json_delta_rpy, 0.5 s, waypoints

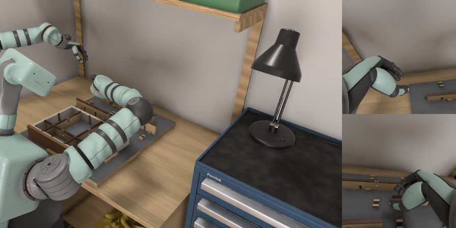R 655 47 129, 22 49 -84, 91 -41 0, 22, tips 13 22 104, 17 57 105, 4 56 105. L 703 302 234, 21 -51 -84, -93 -38 0, 22, tips 13 -22 105, 18 -57 105, 3 -57 105. Base. Camera -238 -817 839, 72 46 -52, 58 -81 8

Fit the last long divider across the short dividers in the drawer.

{"right": {"position": {"x": 84.4, "y": 8.9, "z": -18.0}, "rotation": {"roll": 0.0, "pitch": -0.3, "yaw": 24.8}, "thumb": {"thumb_x": -0.1, "thumb_y": 0.1, "thumb_z": 0.0}, "index": {"index_x": -0.4, "index_y": 0.2, "index_z": 0.0}, "middle": {"middle_x": 0.0, "middle_y": 0.1, "middle_z": 0.0}}, "left": {"position": {"x": 0.1, "y": 0.1, "z": -0.3}, "grip": 0.28, "thumb": {"thumb_x": 0.1, "thumb_y": 0.2, "thumb_z": 0.0}, "middle": {"middle_x": 0.0, "middle_y": -0.1, "middle_z": 0.0}}, "base": {"forward": -0.1, "left": 0.0, "turn_left": 0.0}}
